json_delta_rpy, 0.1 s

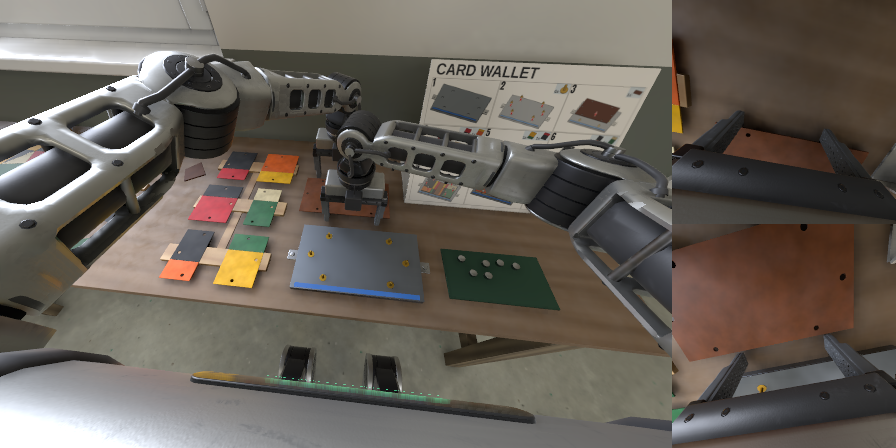R 435 0 19, 0 0 -100, -1 -100 0, 106. L 580 40 19, 0 0 -100, -1 -100 0, 106. Base. Head 5 54. Camera 113 7 433, 58 6 -81, 10 -100 0

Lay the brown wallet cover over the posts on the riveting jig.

{"right": {"position": {"x": 0.8, "y": -0.1, "z": -0.3}}, "left": {"position": {"x": -0.7, "y": -0.1, "z": 0.0}}}
